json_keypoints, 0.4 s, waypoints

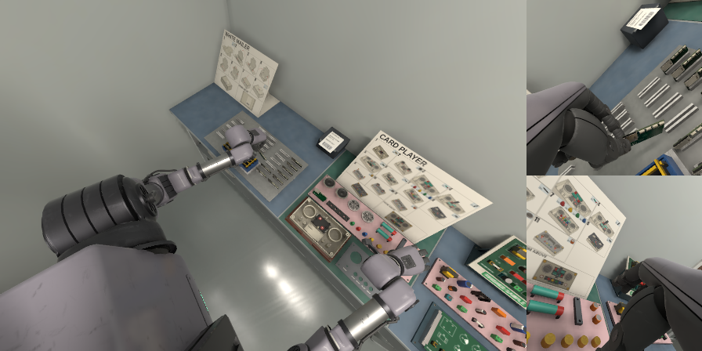R 619 -189 138, 34 -19 -92, 88 -27 38, 96, tips 15 -12 123, 26 105 124, 5 106 125, -16 106 122, -40 102 103. L 448 490 111, -1 15 -99, -99 -17 -2, 0, tips 22 -37 124, 21 -52 124, 5 -36 73, -11 -33 67, -26 -32 63. Base. Camera 193 51 869, 23 36 -90, 84 -55 0
{"right": {"points": [578.0, -166.5, 248.7, 567.9, -173.7, 116.0, 670.4, -204.8, 160.5], "thumb": [15.0, -12.1, 123.1], "index": [25.9, 105.4, 124.4], "middle": [5.0, 106.3, 125.3], "ring": [-16.1, 106.2, 121.7], "little": [-39.7, 102.0, 103.2]}, "left": {"points": [448.6, 472.2, 229.8, 437.7, 488.8, 111.1, 457.4, 492.1, 111.4], "thumb": [22.2, -37.4, 124.4], "index": [20.9, -52.3, 124.0], "middle": [5.0, -35.5, 72.5], "ring": [-10.6, -32.6, 67.0], "little": [-25.8, -31.9, 62.5]}, "base": [0.0, 0.0, 0.000]}

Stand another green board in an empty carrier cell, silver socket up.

{"right": {"points": [578.1, -166.8, 248.8, 568.0, -174.1, 116.1, 670.5, -205.1, 160.8]}, "left": {"points": [424.2, 448.4, 236.9, 403.8, 532.3, 152.9, 423.7, 534.8, 153.0], "thumb": [22.8, -46.3, 121.4], "index": [20.0, -45.7, 121.4], "middle": [5.0, -34.9, 72.8], "ring": [-10.9, -32.4, 66.8], "little": [-25.4, -31.6, 61.8]}}
